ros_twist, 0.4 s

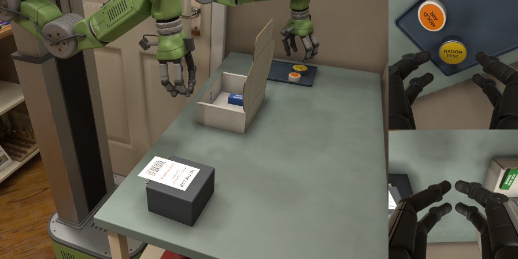R 435 -177 169, 17 1 -98, 0 100 1, 4, tips 19 -10 147, 18 10 147, -18 10 147, -18 -10 147. L 655 403 84, 13 20 -97, -84 54 0, 61, tips 19 38 147, 18 -39 146, -18 -38 146, -18 38 147. Base. Camera 775 -931 597, -31 77 -55, 93 38 0

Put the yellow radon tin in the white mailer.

right_twist: {linear: {x: 0.000, y: 0.000, z: 0.000}, angular: {x: 0.00, y: 0.00, z: 0.00}}
right_gripper: {position: 0.004}
right_thumb: {thumb_x: 0.000, thumb_y: 0.000, thumb_z: 0.000}
right_index: {index_x: 0.000, index_y: 0.000, index_z: 0.000}
right_middle: {middle_x: 0.000, middle_y: 0.000, middle_z: 0.000}
right_ring: {ring_x: 0.000, ring_y: 0.000, ring_z: 0.000}
left_twist: {linear: {x: 0.008, y: 0.006, z: -0.040}, angular: {x: 0.00, y: 0.01, z: 0.02}}
left_gripper: {position: 0.061}
left_thumb: {thumb_x: 0.000, thumb_y: 0.000, thumb_z: 0.000}
left_index: {index_x: 0.000, index_y: 0.000, index_z: 0.000}
left_middle: {middle_x: 0.000, middle_y: 0.000, middle_z: 0.000}
left_ring: {ring_x: 0.000, ring_y: 0.000, ring_z: 0.000}
cmd_vel: {linear: {x: 0.000, y: 0.000}, angular: {z: 0.000}}
